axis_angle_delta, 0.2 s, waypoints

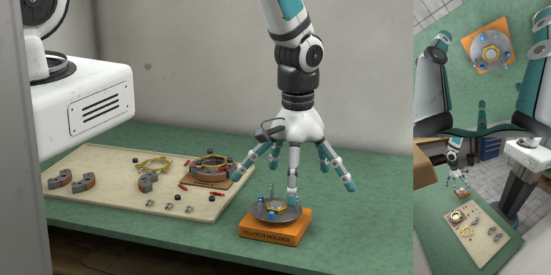R 552 -181 103, -1 0 -100, 94 34 -1, 158, tips 0 -91 146, 111 -36 130, 51 70 148, -52 71 147, -104 -34 136. Base. Camera -559 -677 667, 79 49 -37, 52 -85 -2

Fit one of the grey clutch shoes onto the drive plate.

position: 0.0 0.1 0.0; thumb: 0.0 0.3 0.0; index: 0.2 0.0 -0.1; middle: 0.1 0.2 -0.1; ring: 0.0 0.1 0.0; little: -0.8 -0.3 -0.7
